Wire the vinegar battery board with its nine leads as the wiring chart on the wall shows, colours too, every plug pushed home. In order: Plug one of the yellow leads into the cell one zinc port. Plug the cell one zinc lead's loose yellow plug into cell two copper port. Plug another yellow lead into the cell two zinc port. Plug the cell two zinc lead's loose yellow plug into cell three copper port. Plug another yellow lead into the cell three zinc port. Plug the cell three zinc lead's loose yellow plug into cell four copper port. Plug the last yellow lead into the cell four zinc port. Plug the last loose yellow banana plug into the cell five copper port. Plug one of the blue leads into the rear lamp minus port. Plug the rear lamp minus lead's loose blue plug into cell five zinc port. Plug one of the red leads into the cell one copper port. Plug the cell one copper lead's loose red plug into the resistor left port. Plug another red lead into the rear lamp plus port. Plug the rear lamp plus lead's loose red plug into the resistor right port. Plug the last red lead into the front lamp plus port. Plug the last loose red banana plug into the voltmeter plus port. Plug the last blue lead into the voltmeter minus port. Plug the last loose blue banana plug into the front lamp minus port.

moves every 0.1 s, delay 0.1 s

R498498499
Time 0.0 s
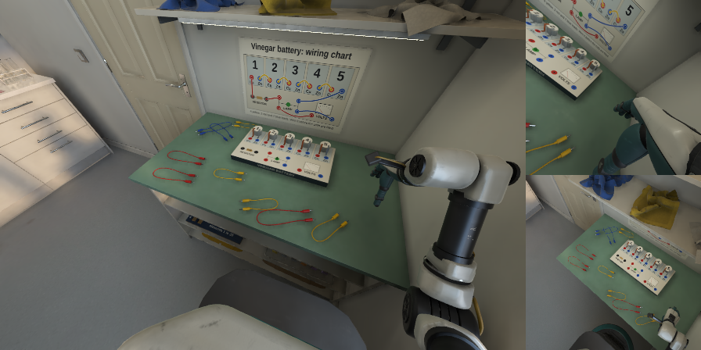C549 R587609332500600500534500594096t515488623i521606624m504606625r487607622l472604602e586615253 E520548

Rm500498500
Ri498500500m500481499r500489501l500498501
Ri496500500m500456485r500458494l502476507
R499499500i495500500m502445462r502437467l506446496
Rm502460457r503450448l507440468
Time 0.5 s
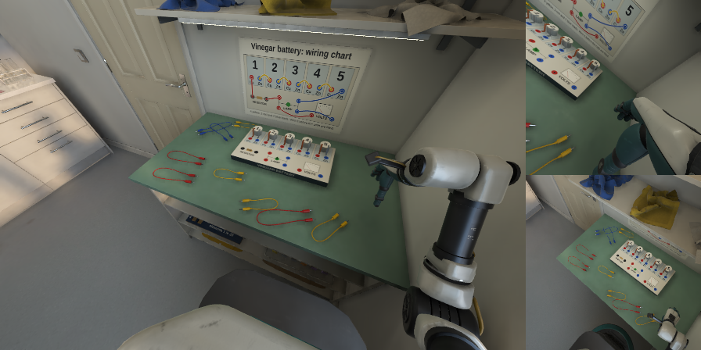C549 R587609332500600500534500594091t515488623i519605624m504583622r487589622l472597606e586615253 E520548

Ri498500500m502483470l505463455
Rr501497480l501490465
Rm500499494l500500486
Rm500500495r500501495l500501494
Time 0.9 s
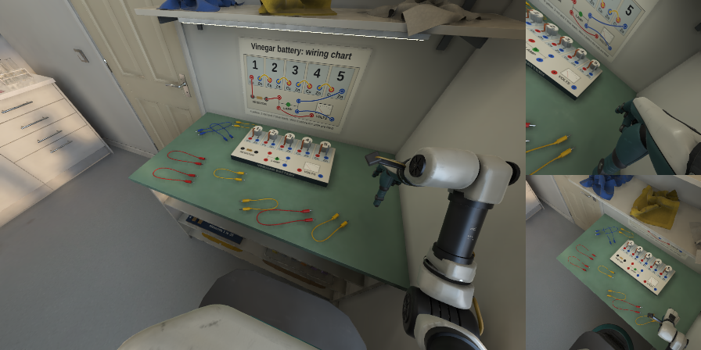C549 R587609332500600500534500594071t515488623i515605624m506543579r490539571l479538566e586615253 E520548

B499503504
Rr500500498 B496510514
Rr500500499 B492519528
B488528542
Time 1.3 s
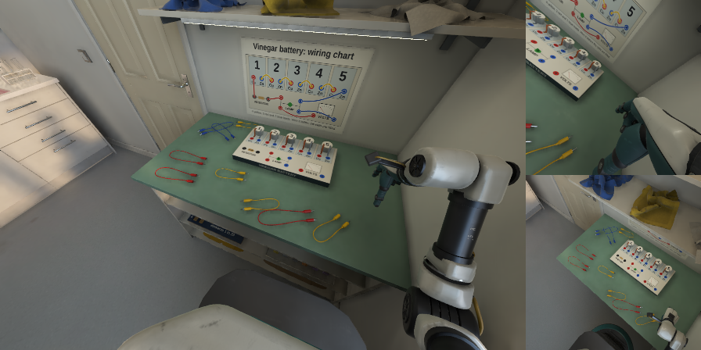C549 R586609332499600500534500594072t515488623i515606624m506543574r490540567l478539560e584615253 E520548

B484536554
B481543563
B479547570
B478549574
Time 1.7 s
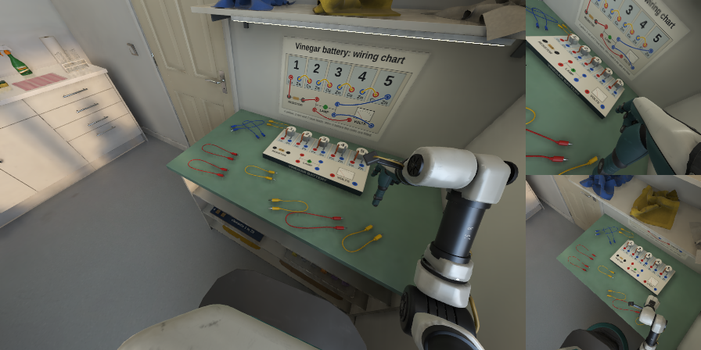C549 R585609332500600500534500594072t515488623i515606624m506543574r490540566l479539560e584616253 E520548

B477549575
B478548572
B480544566
B483539559
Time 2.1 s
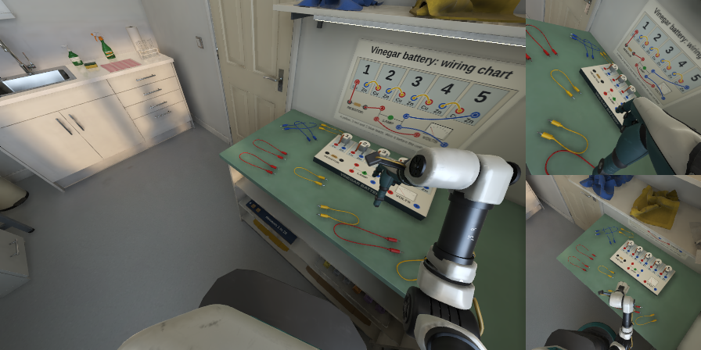C549 R587609331500600500534500594072t515488623i515606624m506543574r490540566l479539560e587615252 E520548

B486532549
B490524537
B494515523
hold
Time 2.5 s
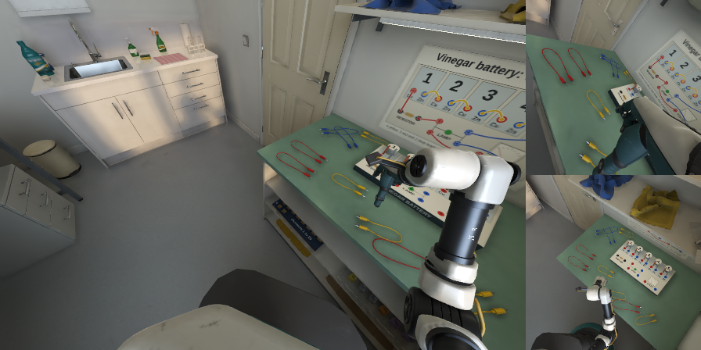C549 R588609332500600500534500594072t515488623i515606624m506543574r490540566l479539560e588615252 E520548

hold
B500500500
hold
R495498500
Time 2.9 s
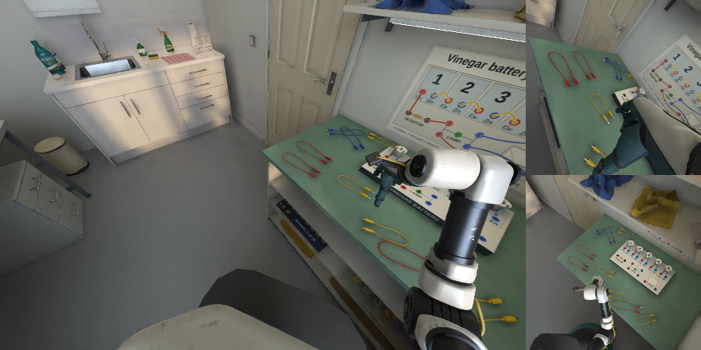C549 R587609332500600500534500594072t515488623i515606624m506543574r490540566l479539560e586615253 E520548

R492498501501500501500
R493499501502501503500
R494500501503502505500
R493499501504502506500
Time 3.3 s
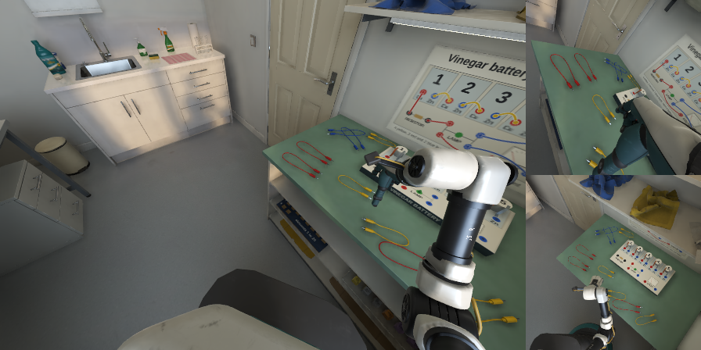C549 R586609332498600501535500594072t515488623i515606624m506543574r490540566l479539560e586616253 E520548

R490499501505502507500
R488499501506502509500
R486499501506503511500
R484498501506503512500
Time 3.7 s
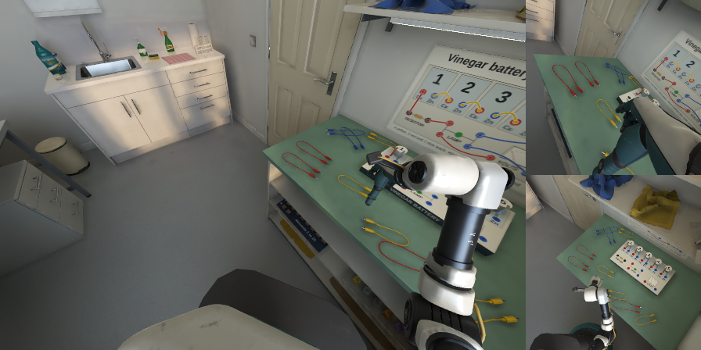C549 R582609333487599508538497592072t515488623i515606624m506543574r490540566l479539560e586617250 E520548

R482497500507504514500
R481496500507504516500
R480495499507504519500
R478493498507505521500
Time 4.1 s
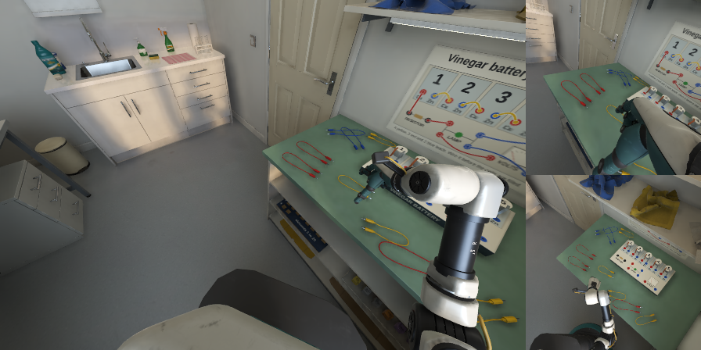C549 R574609334469593518544497590072t515488623i515606624m506543574r490540566l479539560e587619245 E520548

R477491497506505523500
R476489496505505526500
R477487494505506528500
R478484492504506530500
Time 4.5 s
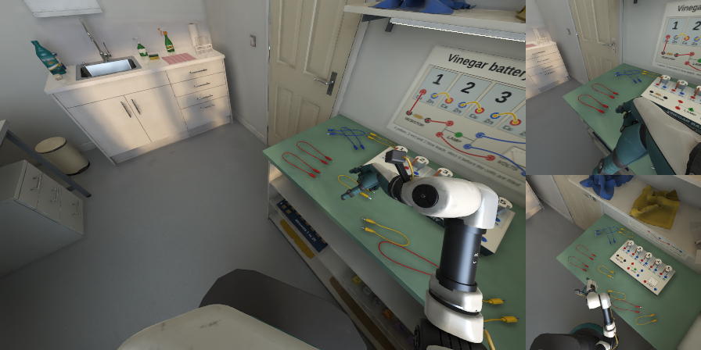C549 R564605334442576529550505587072t515488623i515606624m506543574r490540566l479539560e587620239 E520548

R479481491502506533500
R481479490500506535500
R483477489499506537500
R486474488498506540500
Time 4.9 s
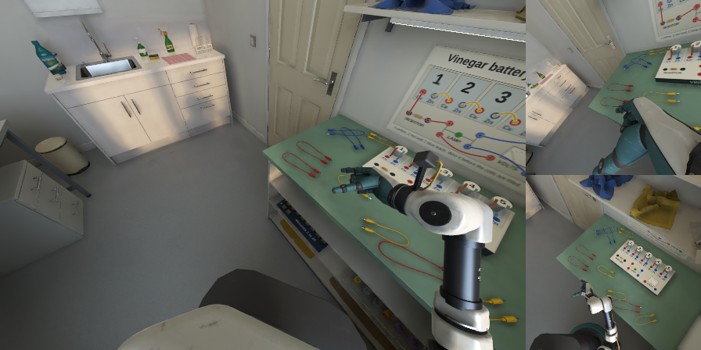C549 R555596330417541538551526582072t515488623i515606624m506543574r490540566l479539560e588622231 E520548

R490473487496505542500
R496472487493505543500
R501472487491505545500
R505473488490504547500
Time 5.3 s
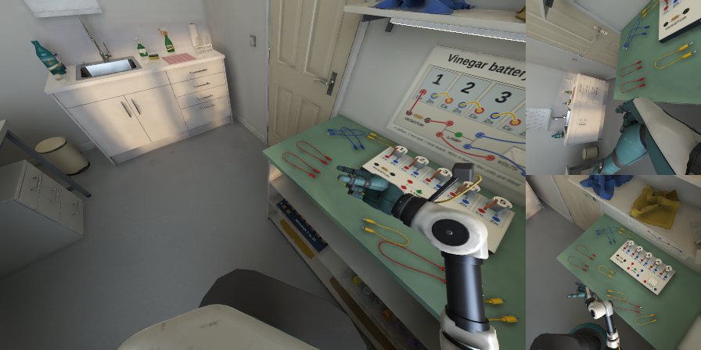C549 R551584325411491544532557576072t515488623i515606624m506543574r490540566l479539560e589622222 E520548

R510476489488504548500
R516478490486503549500
R520481491485503550500
R524486493484502552500
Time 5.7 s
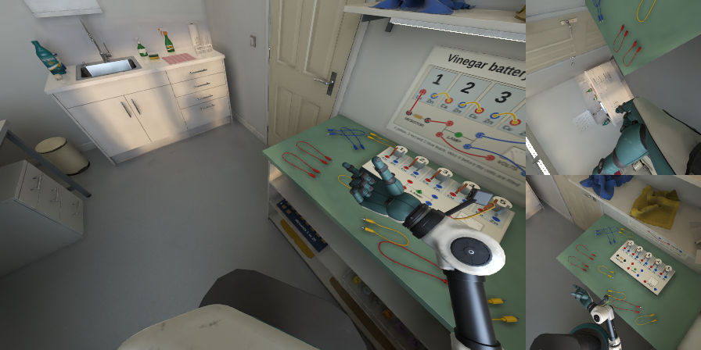C549 R557572321438445555487577562072t515488623i515606624m506543574r490540566l479539560e591621212 E520548

R527491494484502552500
R531497496483502553500
R532503497482501553500
R535503499484502554500
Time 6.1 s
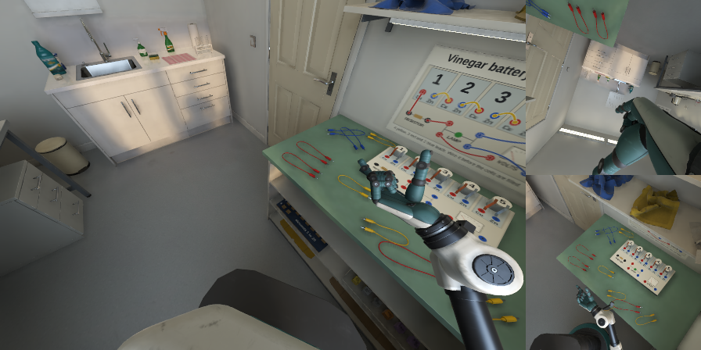C549 R571567319489432573435560546072t515488623i515606624m506543574r490540566l479539560e592619203 E520548

R544493504490505554500
R552486508495509553500
R555489509497510552500
R552498509497509551500
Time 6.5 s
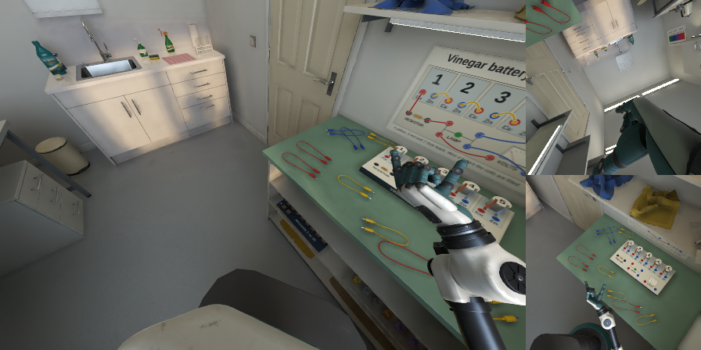C549 R592567320539457582410504544072t515488623i515606624m506543574r490540566l479539560e593616199 E520548

R547507508496508550500
R541513507496507549500e499504510
R535519507496506548500
R527525507494506546500
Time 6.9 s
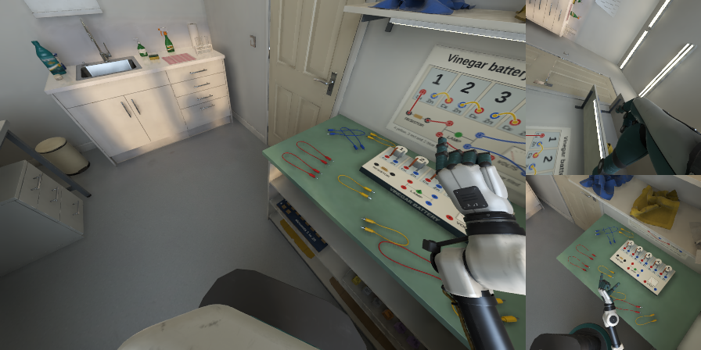C549 R614571322563503577435447555072t515488623i515606624m506543574r490540566l479539560e594616202 E520548

R520528507493506545500
R513531506493505543500
R506531505493505541500
R502530504491504538500
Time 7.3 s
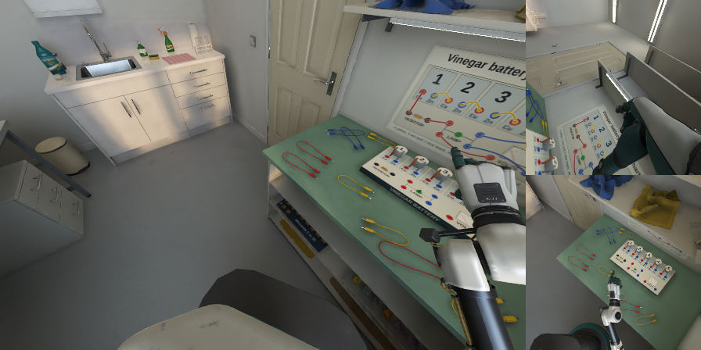C549 R623586325551549571483425564072t515488623i515606624m506543574r490540566l479539560e594617206 E520548

R499527503491504534500
R497524502490504531500
R494522502490504529500
R492520501490503526500
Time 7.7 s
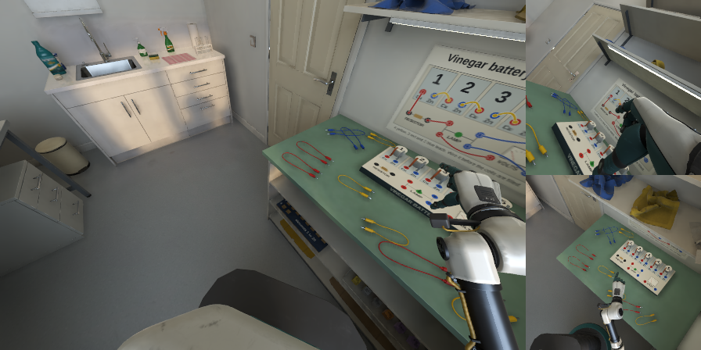C549 R622600325521577560525437573072t515488623i515606624m506543574r490540566l479539560e595617210 E520548

R489518500490502524500
R488515498489501522500
R487513497490501519500
R487510497491501517500
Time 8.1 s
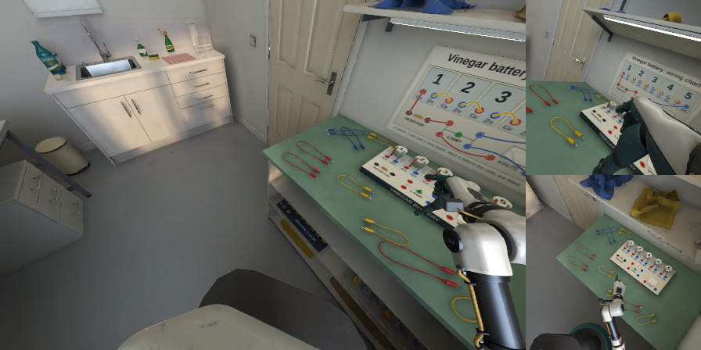C549 R617608325492588547546461580072t515488623i515606624m506543574r490540566l479539560e597616214 E520548

R486508497491501515500
R487507497491501513500
R488505497493500511500
R490504497494500510500
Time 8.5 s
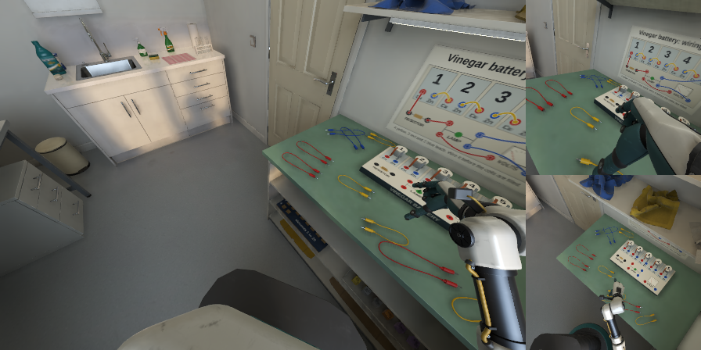C549 R612613323473589536554484583072t515488623i515606624m506543574r490540566l479539560e598615217 E520548

R492502496494500508500
R492501497495500506500
R494500498497500504500
R495500499498500503500
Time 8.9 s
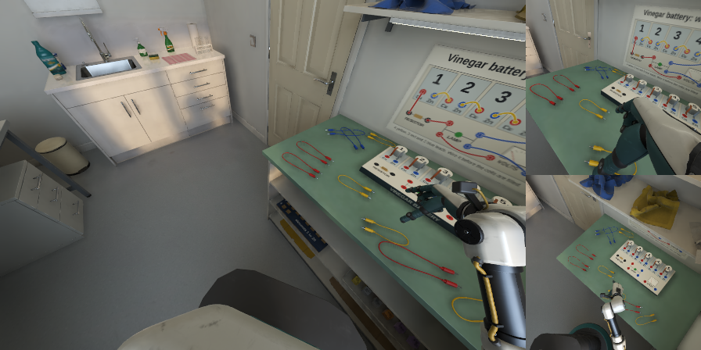C549 R608615321462588528555497583072t515488623i515606624m506543574r490540566l479539560e599614218 E520548

hold
hold
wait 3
R497498501
R497497501
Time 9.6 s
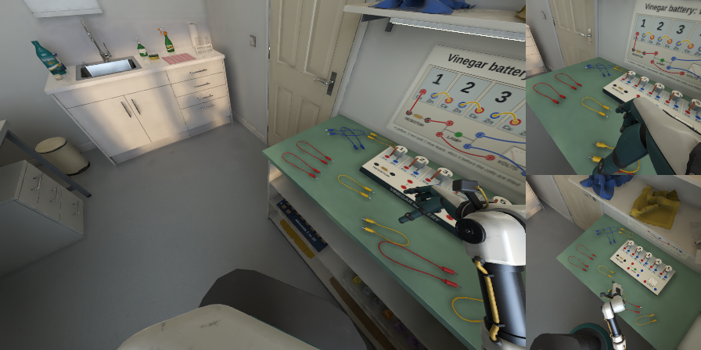C549 R607615320459587527555500583072t515488623i515606624m506543574r490540566l479539560e599614218 E520548

hold
hold
hold
E492500
E469498
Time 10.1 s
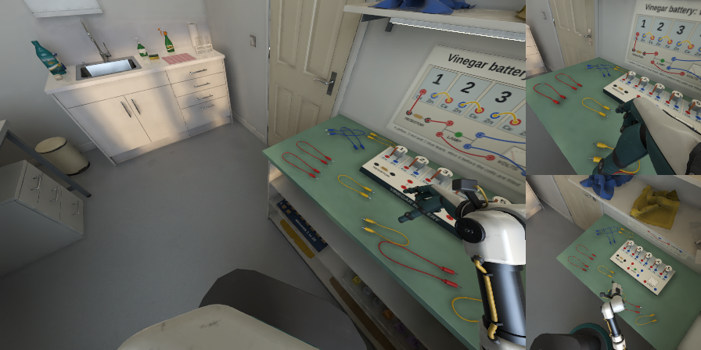C549 R607615321459587527555500583072t515488623i515606624m506543574r490540566l479539560e599615219 E520548

E436496
E402494
E379493
E370492
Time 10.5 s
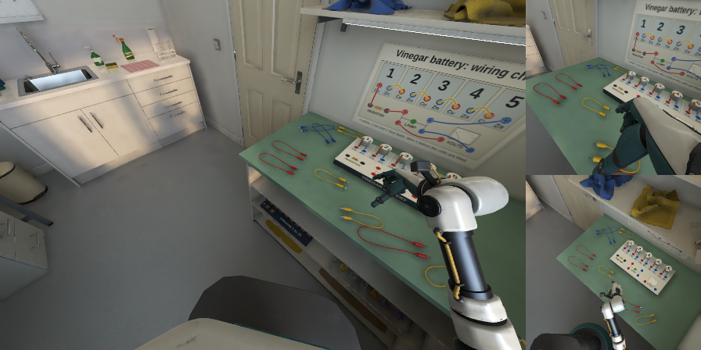C548 R585615341455587517536500593072t515488623i515606624m506543574r490540566l479539560e599615240 E508547

E378492
E402494
E438496
hold
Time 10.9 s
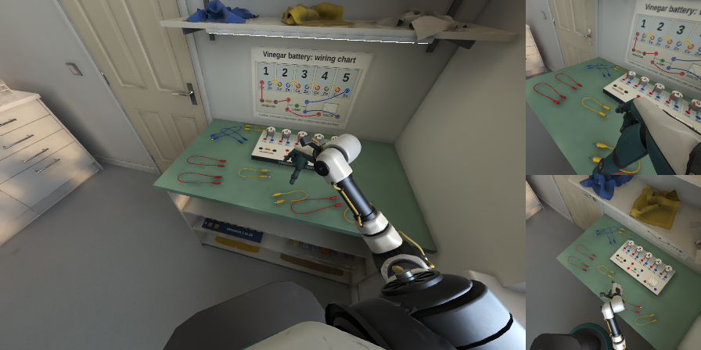C546 R518616368452587492484500599072t515488623i515606624m506543574r490540566l479539560e581615287 E478545

hold
hold
hold
hold
